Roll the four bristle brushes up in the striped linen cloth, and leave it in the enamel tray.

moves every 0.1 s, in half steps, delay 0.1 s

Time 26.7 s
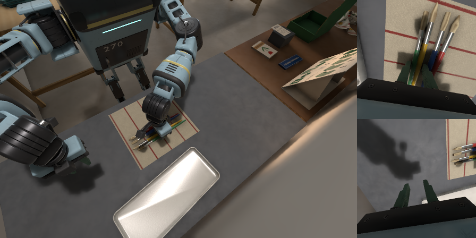C562 R435632273500600500580500559036e367587310 L491665315500600500441500580030e517597386

R510504503 L500484500500502500500
R525510506 L504468501500506500504
R545518510 L520462502500524500500
R560524513 L537468507500542500500
R567528516 L549480508500558500500
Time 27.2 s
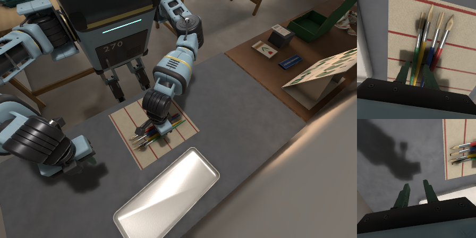C562 R441635275500600500580500559036e374588309 L494659315500600500451500587034e520593388

R572528517 L557488509500568500500
R573530518 L560492509500572500500
R573528518 L560494509500572497500
R572530517 L559494510500572497500
R572528517 L559494510500572500500e529494518
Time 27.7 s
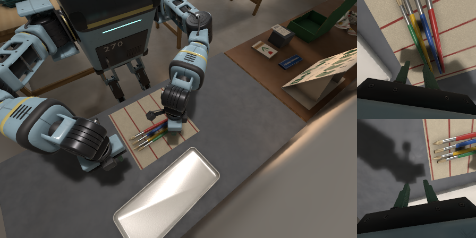C562 R461643280500600500580500559036e390591307 L509656318500600500512500599034e529593392

R570530518 L560494509500572500500
R567532516e563508508 L560492509500572500500
R552540513 L557496509500570500500
R536544508 L553504508498562499500
R519542504 L535516506500544497500
